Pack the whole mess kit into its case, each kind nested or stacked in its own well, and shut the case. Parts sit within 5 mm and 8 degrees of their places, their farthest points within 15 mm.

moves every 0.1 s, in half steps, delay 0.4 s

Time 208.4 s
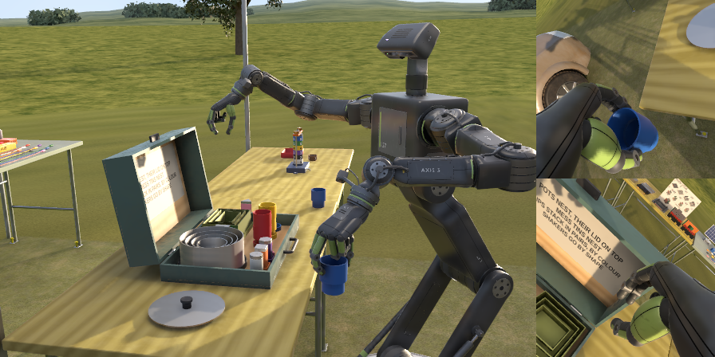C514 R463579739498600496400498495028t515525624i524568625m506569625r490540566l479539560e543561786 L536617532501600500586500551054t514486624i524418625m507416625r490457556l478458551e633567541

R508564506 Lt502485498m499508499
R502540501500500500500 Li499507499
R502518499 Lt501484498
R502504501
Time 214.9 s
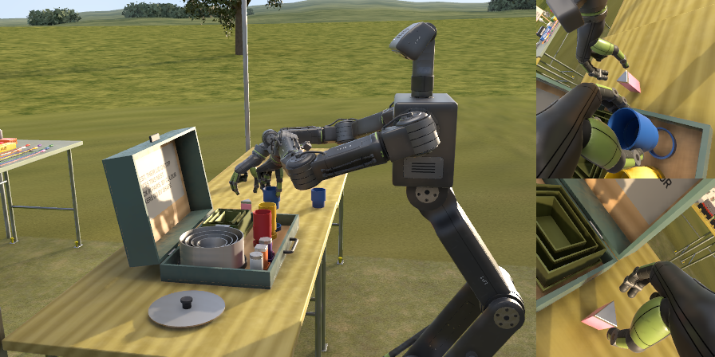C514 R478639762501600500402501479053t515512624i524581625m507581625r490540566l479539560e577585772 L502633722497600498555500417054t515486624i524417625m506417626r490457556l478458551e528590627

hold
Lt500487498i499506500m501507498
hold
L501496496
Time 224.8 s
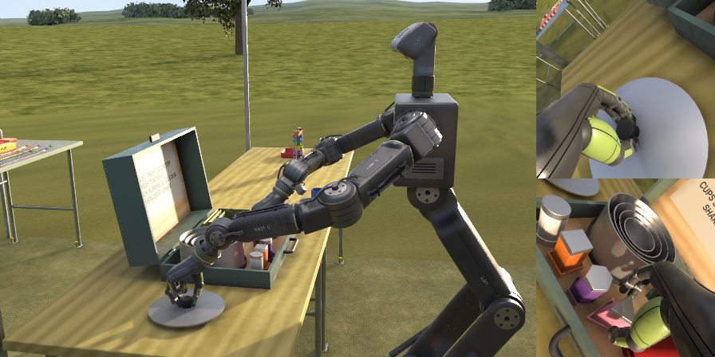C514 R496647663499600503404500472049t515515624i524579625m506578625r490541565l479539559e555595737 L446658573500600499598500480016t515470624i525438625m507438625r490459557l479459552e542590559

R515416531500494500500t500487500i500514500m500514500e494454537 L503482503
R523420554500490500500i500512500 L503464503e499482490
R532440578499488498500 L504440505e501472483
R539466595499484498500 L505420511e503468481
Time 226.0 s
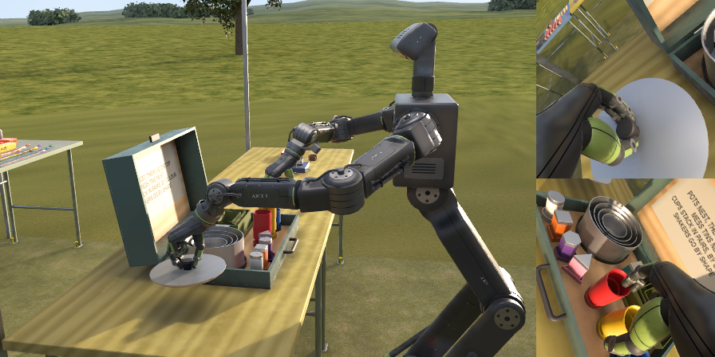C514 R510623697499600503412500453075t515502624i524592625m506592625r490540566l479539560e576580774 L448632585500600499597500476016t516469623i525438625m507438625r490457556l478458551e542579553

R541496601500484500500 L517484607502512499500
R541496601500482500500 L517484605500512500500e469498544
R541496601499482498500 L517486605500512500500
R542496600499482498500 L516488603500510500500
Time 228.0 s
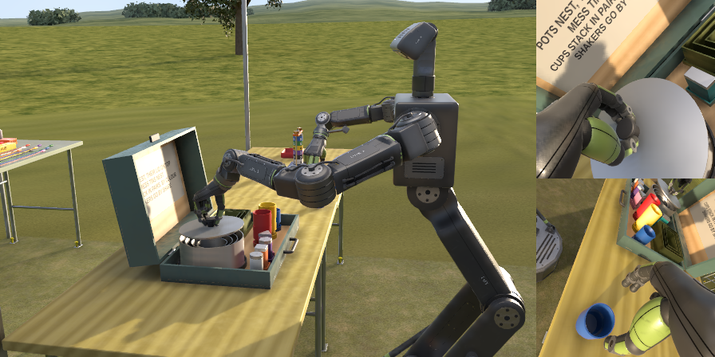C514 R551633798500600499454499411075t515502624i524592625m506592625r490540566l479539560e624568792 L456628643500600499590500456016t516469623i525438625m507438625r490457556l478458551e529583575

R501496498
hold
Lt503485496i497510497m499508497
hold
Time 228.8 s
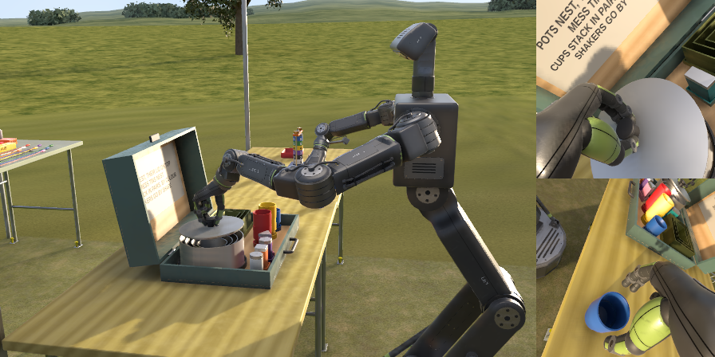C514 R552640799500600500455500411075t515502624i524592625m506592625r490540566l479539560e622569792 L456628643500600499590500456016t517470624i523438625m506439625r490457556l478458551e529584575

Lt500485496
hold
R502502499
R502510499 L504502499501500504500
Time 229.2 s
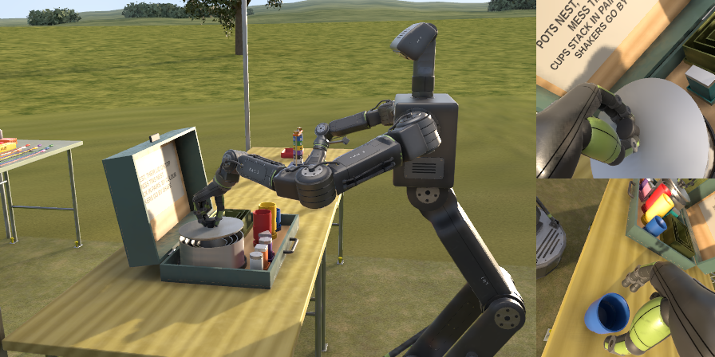C514 R551640798500600500455500411075t515502624i524592625m506592625r490540566l479539560e623569792 L456628642500600499590500456016t517470624i523438625m506439625r490457556l478458551e529584575

R501520498 L504508499500500508500
R501530496 L505516496500500508500
R501534498t500507500i500490500m500490500 L503522497502500506500
R501528498i500488500m500488500 L503526497501500504500
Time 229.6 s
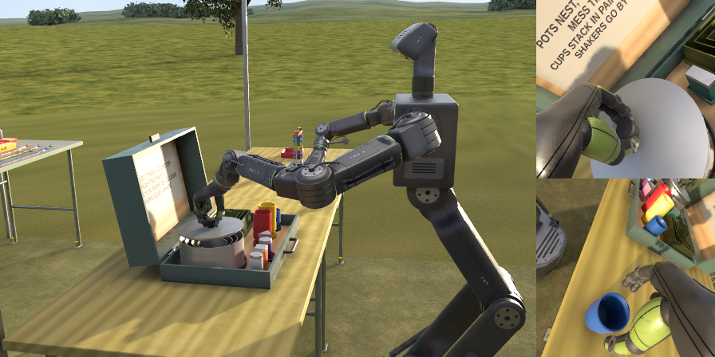C514 R551641798500600500455500411075t515502624i524592625m506592625r490540566l479539560e622569792 L456628642499600499590501456016t516470624i523438625m506439625r490457556l478458551e530584575

R501518498t500507500i500495500m500494500 L501522498t500491497i499506498m500504498
R503508497t500506500i500497500m500496500 L501512498t500498500i500501500m500501500
Rt500501500i500499500m500500501 Lt500502500i500498500m500498500
Rt500506500i500496500m500497500r500500499l500500499 Lt500503500i500496500m500496500
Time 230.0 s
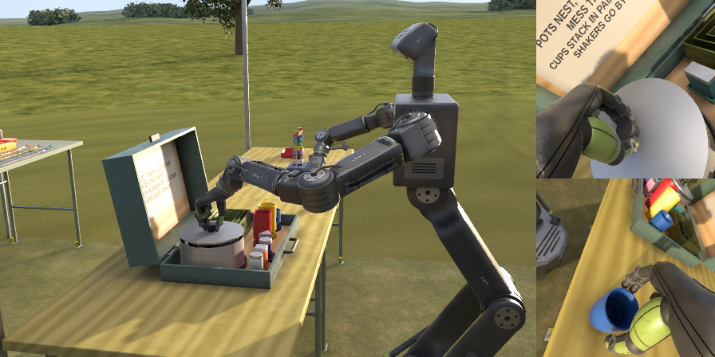C514 R551648798500600500455500411062t515507624i524583625m506584625r490540566l479539560e620572791 L456633642494600500589505456016t516470624i523438625m506439625r490457556l478458551e531587573

Rt501514500i499493500m500494499r500500497l500500497 Lt500507500i500491500m500491500r500501502l500501501
Rt501520498i499491499m500491498 Lt500510500i500489500m500488500r501503503l501502505
Ri499491499m500491498r500500497l501500497 Lt500506500i500493500m500492500r500502506l500501503
Rt501520498i499489499m500489498r500500497 Lr500501504l501502505
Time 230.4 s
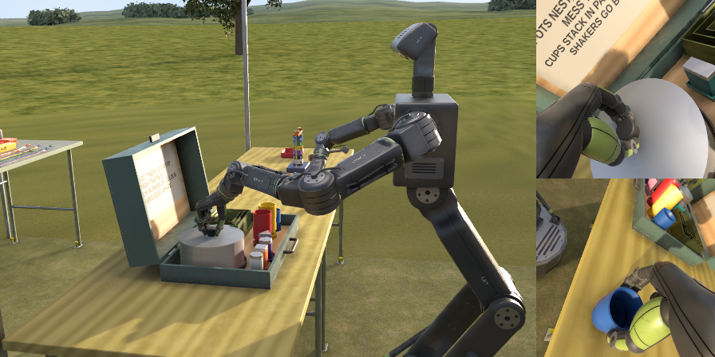C514 R551650798500600500455500411058t515509624i524582625m506582626r490540566l479539560e620572791 L456635642494600500589505456021t516472624i523435625m506437625r490457556l478458551e531588574

Rt501519498l501501498 Lr500500503l500500503
Rt501518498i499490499m500490498r500500497l500500498 Lr500500502l500500502
Rt501517498i499491499m500491498l500500498 Lr500500502l500500502
Rt501516498i499492499m500492498r500501497l500500498 Lr500500502
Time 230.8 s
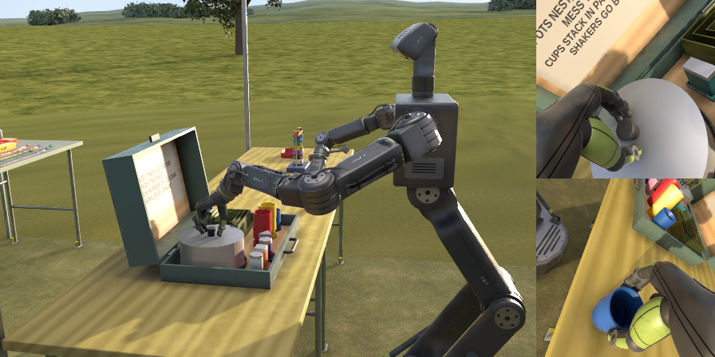C514 R552650798500600500455500411055t515512624i524581625m506581625r490540562l479539556e620572791 L456635642494600500589505456039t515480624i523426625m506426625r490460561l478460555e531588574

Rt501515498l500501498 Lr500500502
Rt501514499m500493499r500501498 Lr500500502
Ri500493500r500501498l500501499 L501492498l501500501
Rl500501499 L501480498
L503460495l501501501
Ri499493499r499502499l500501499 L504438491e493468490
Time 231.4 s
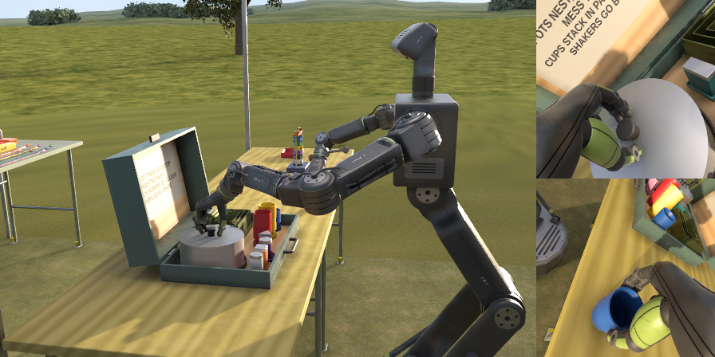C514 R552650798500600500455500411055t515511624i523580625m506580625r490541558l479540552e620572791 L456635642494600500589505456039t515480624i523426625m506426625r490460565l478460559e531588574

R502492499 L507430473500496500500
R501478498t501514499 L518438445499488498500
R498460494500502500500 L527456418499482496500
R494438487500504500500 L531476402501482498500
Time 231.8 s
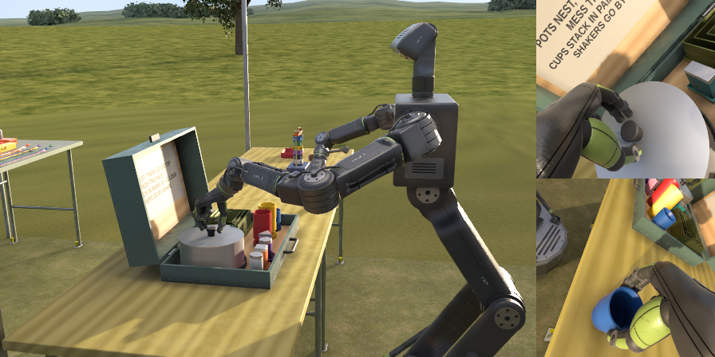C514 R551650798500600500455500411055t515511624i524580626m506581625r490542556l478541551e620572791 L456629642494600500589505456039t515480624i523426625m506426625r490460566l479461560e531584572

R486428471500510500500 L533492395501480498500
R468434447500520500500 L533498393501480496500
R454450426500530500500 L532498398499480496500
R445466416500534500500 L532498398499480496500
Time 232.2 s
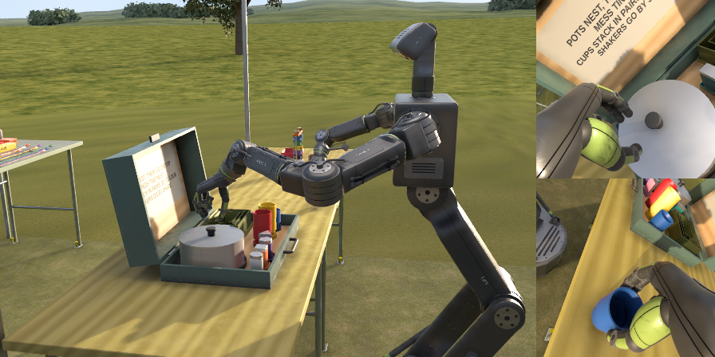C514 R551644798501600500454500411055t515511624i524580625m506581625r490543556l478542551e622569792 L460618629495600499593504464039t515480624i523426625m506426625r490460566l479461560e536579560

R444476412498536501500 L534498397501478496500e557470445
R443480408499536502500 L531496396501478498500
R445478407501536502500 L531496402501480498500
R445478407500536500500 L529498411499484498500
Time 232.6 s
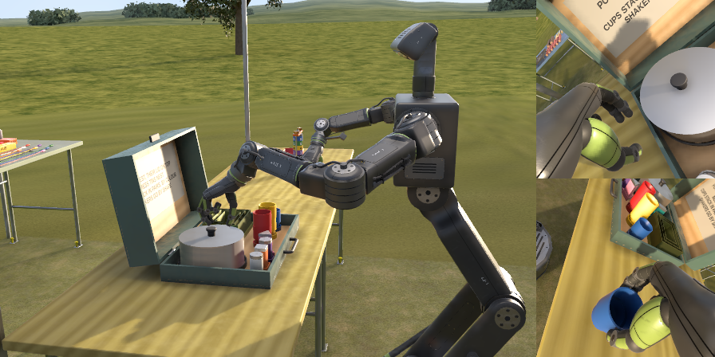C514 R543632786501600501440501420055t515511624i524580625m506581625r490543556l478542551e625566792 L467617607497600499598503478039t515480624i523426625m506426625r490460566l479461560e548576547

R444478410498538501500e451508497 L525496425499486498500
R444482410498538501500 L518496445499488498500
R445480414500536500500 L510498468
R445480414500536500500 L507498488
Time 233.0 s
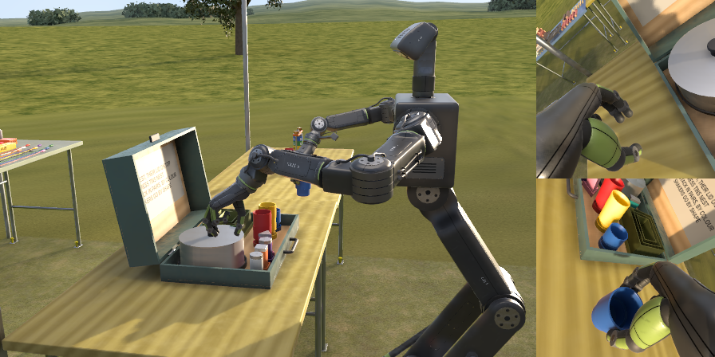C514 R531628767501600501421501438055t515511624i524580625m506581625r490543556l478542551e620568792 L474617586499600500600501494039t515480624i523426625m506426625r490460566l479461560e561569537

R444480412499538502500 L503498497
R444480410499538502500 L502498499500498500500
R447484415500536500500 L502498499
R452494426500532500500e411514456 L502496501500500500500
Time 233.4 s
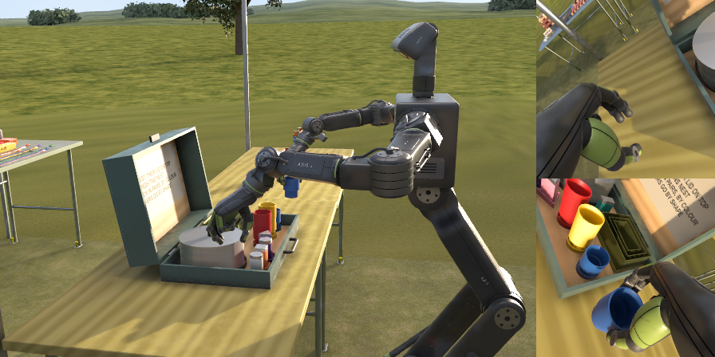C514 R518625748501600501408501461055t515511624i524580625m506581625r490543556l478542551e605571789 L477617575500600499600500500039t515480624i523426625m506426625r490460566l479461560e566567534

R466510445500524500500 L502496501
R484524473500512500500
R498524492
R502514501
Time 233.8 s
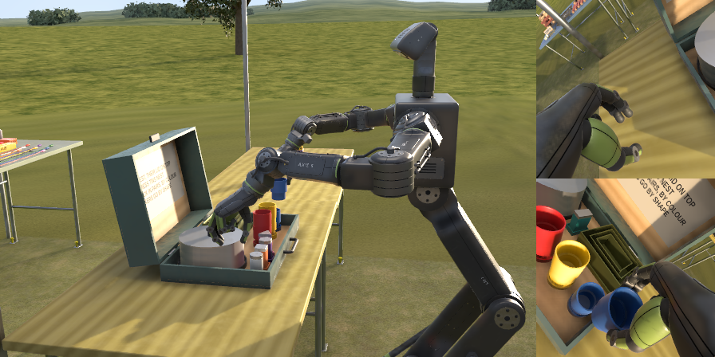C514 R506621729501600501401501487055t515511624i524580625m506581625r490543556l478542551e586575781 L477617575501600499600500501039t515480624i523426625m506426625r490460566l479461560e566567534

hold
hold
R502498501
hold
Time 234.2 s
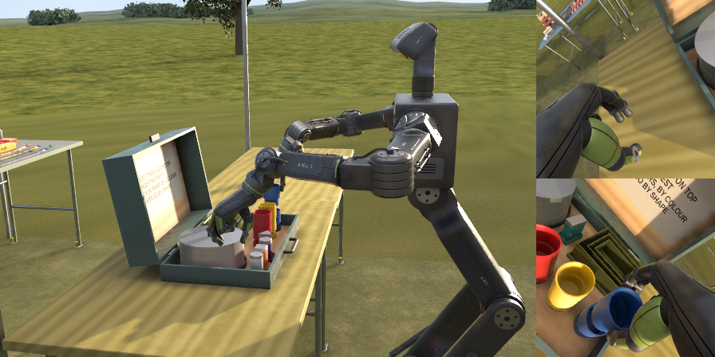C514 R502626723501600501400501495055t515511624i524580625m506581625r490543556l478542551e581578778 L477617575501600499600499501039t515480624i523426625m506426625r490460566l479461560e566567534

hold
R504498505 L504496505
hold
hold
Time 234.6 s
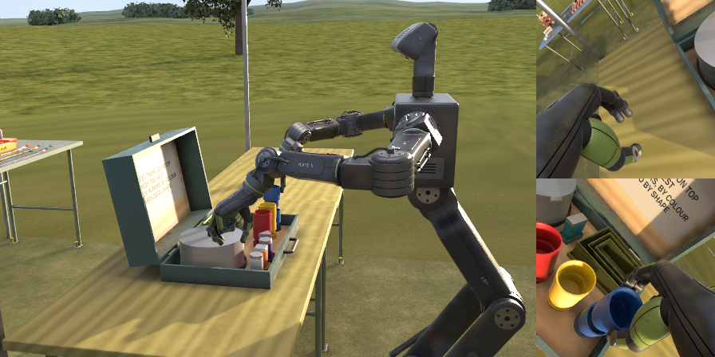C514 R502626723501600501400501495055t515511624i524580625m506581625r490543556l478542551e581578778 L477617575501600499600499501039t515480624i523426625m506426625r490460566l479461560e566567534

hold
R502510501500502500500 L502498501
R502524501
R502534499
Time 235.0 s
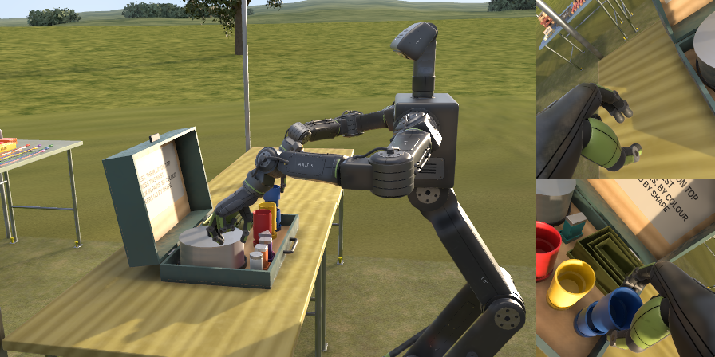C514 R502626724501600501400501495055t515511624i524580625m506581625r490543556l478542551e582578779 L477617576501600499600499501039t515480624i523426625m506426625r490460566l479461560e565567534

R502536499
R504532501
R502526501t501511499i499495500m500495499
R502514501t500504500i500498500m500498500
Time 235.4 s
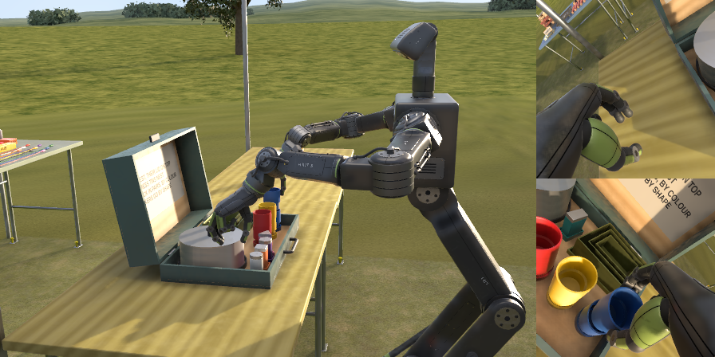C514 R502631724501600501400501496055t515511624i524580625m506581625r490543556l478542551e582580778 L477617576500600499600500501039t515480624i523426625m506426625r490460566l479461560e565567534

R502504501t500499500i500501500m500501500
Rt500497500i500503500m500503500
Rt500495500i500505500m500505500
Rt500493500i500508500m500508500r500498504l501498503
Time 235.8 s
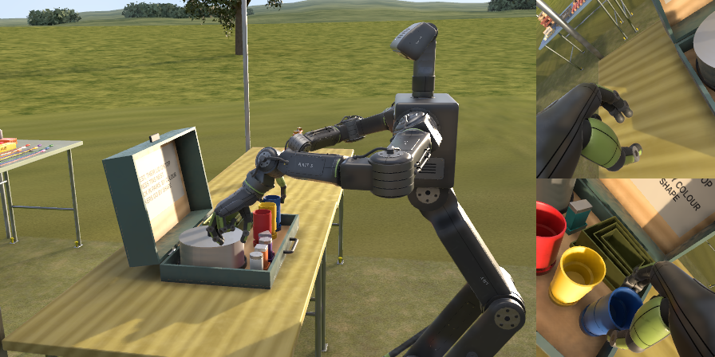C514 R502637724501600501400501496056t515510624i524581626m506581625r490543556l478542551e582583777 L477617576501600499600499501039t515480624i523426625m506426625r490460566l479461560e565567534

Rt500497500i500506500m500506500l500499503
Ri500503500m500503500r500498507l501498506
Rr500500504l500499504
Rr500500502l500500503
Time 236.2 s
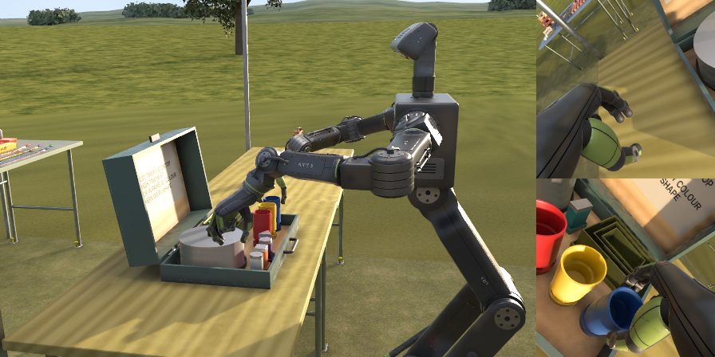C514 R502637724501600501400501496067t515505624i524587626m506587626r490543557l478541551e582583777 L477617576501600499600499501039t515480624i523426625m506426625r490460566l479461560e565567534

Rr500500502l500500502
hold
R502496501r500500502
R502482501r500500502l501500501
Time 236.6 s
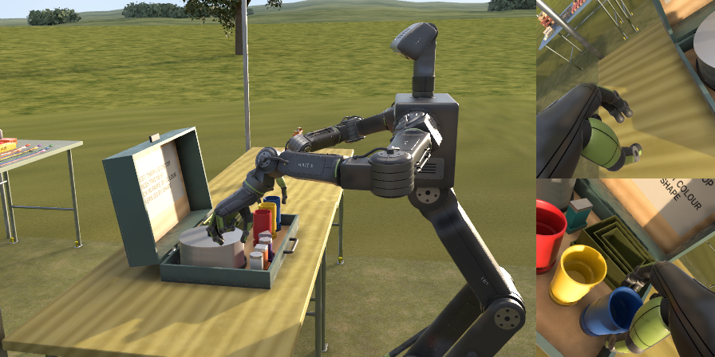C514 R502637724501600501400501496071t515504624i524589626m506590626r490541563l478540558e582583777 L477617576501600499600499501039t515480624i523426625m506426625r490460566l479461560e565567534

R503464503
R505440509501504502500r500499501
R510424522500508500500e506462515
R525432551500516500500e528458527
R537454581500524500500
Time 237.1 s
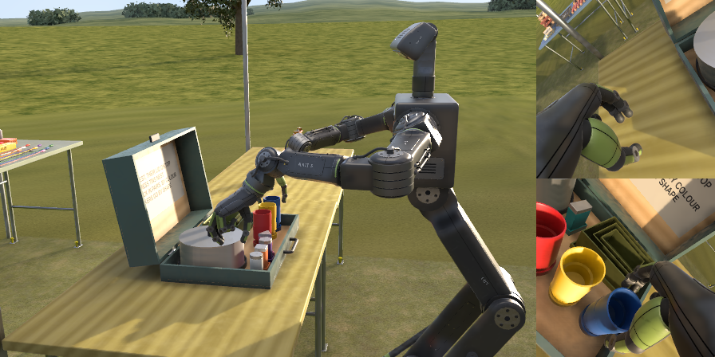C514 R503633724501600501400501496071t515504624i524589626m506590626r490541566l479540559e582581778 L477617576501600499600499501039t515480624i523426625m506426625r490460566l479461560e565567534

R546476599500532500500
R548488605500534500500
R548496605500534500500
R547496603500534500500
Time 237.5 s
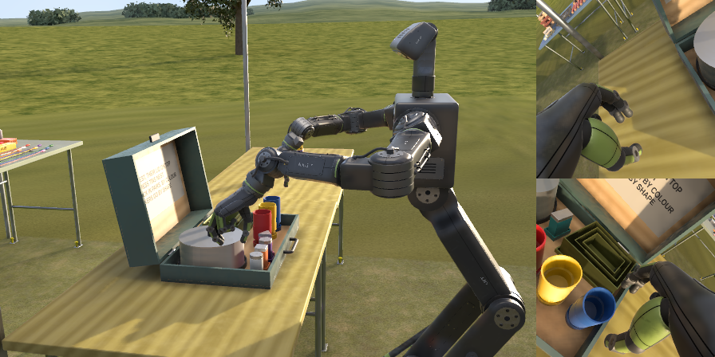C514 R507620734501600501400501507071t515504624i524589626m506590626r490540566l479540559e589574783 L477617576501600499600499501039t515480624i523426625m506426625r490460566l479461560e565567534

R548494605500534500500
R547494603500534500500
R547496603500534500500
R547496601500532500500
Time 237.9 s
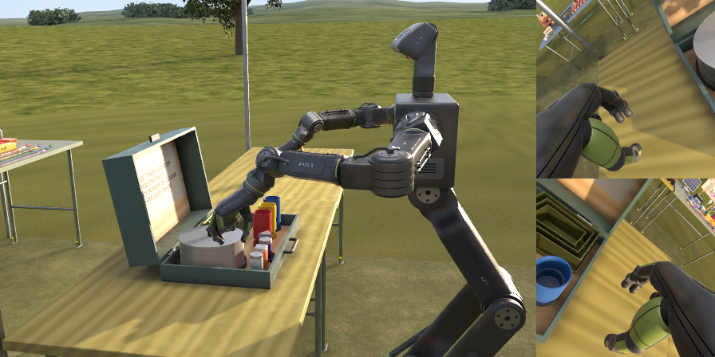C514 R517619756500600501405500532071t515504624i524589626m506590626r490540566l479540559e605571790 L477617576500600499600500501039t515480624i523426625m506426625r490460566l479461560e565567534

R545494595500530500500
R540494584502528499500
R530496562502522499500
R520498542500514500500
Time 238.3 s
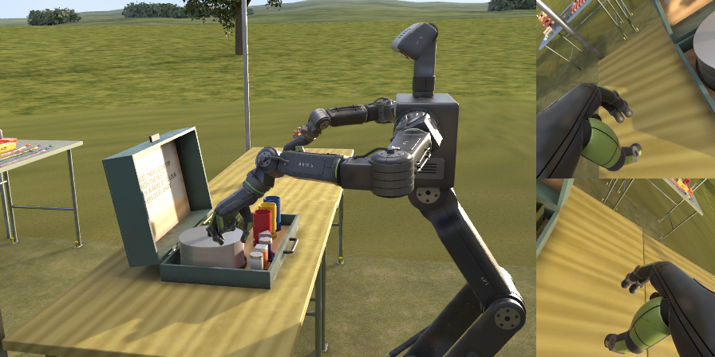C514 R527618778500600500416500555071t515504624i524589626m506590626r490540566l479540559e620566792 L477617576500600499600500501039t515480624i523426625m506426625r490460566l479461560e565567534

R510498520500506500500
hold
hold
hold
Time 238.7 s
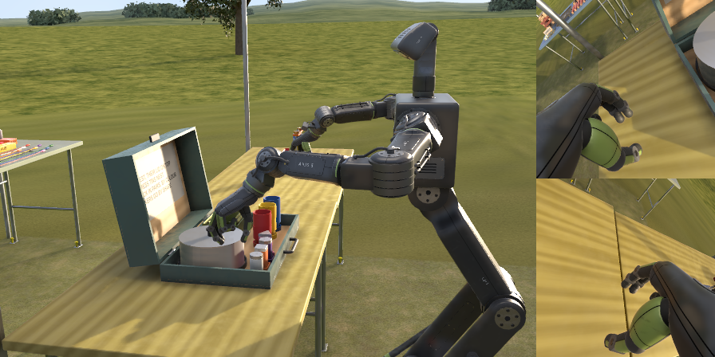C514 R534617792500600500426500567071t515504624i524589626m506590626r490540566l479540559e627563792 L477617576501600499600499501039t515480624i523426625m506426625r490460566l479461560e565567534

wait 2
R501498498
R499498496
hold
R502496499
hold
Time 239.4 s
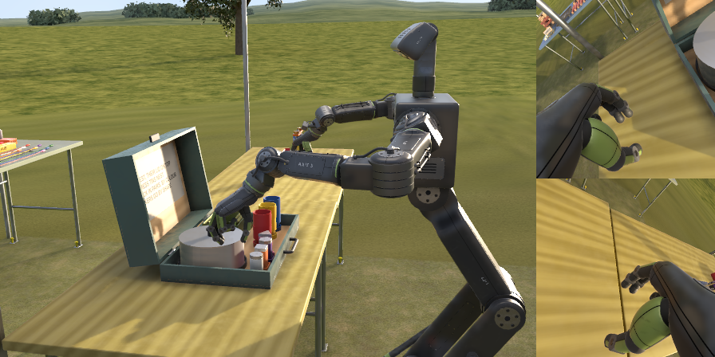C514 R534617793501600501427500568071t515504624i524589626m506590626r490540566l479540559e627563792 L477617576500600499600500501039t515480624i523426625m506426625r490460566l479461560e565567534

B500500501
B502498510
B506494525
B511490542
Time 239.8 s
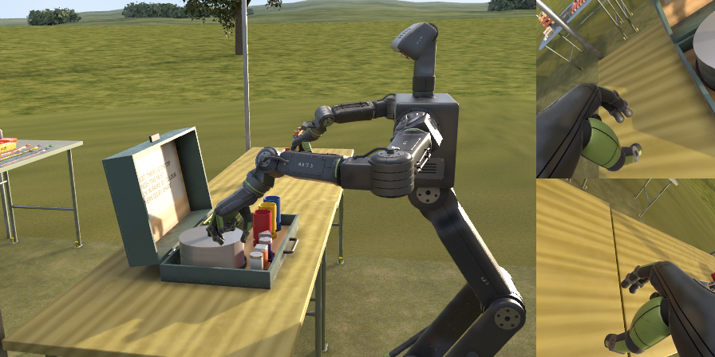C514 R534617793501600501427500568071t515504624i524589626m506590626r490540566l479540559e627563792 L477617576501600499600499501039t515480624i523426625m506426625r490460566l479461560e565567534

B515487555
B518485564
B518485567
B517485564
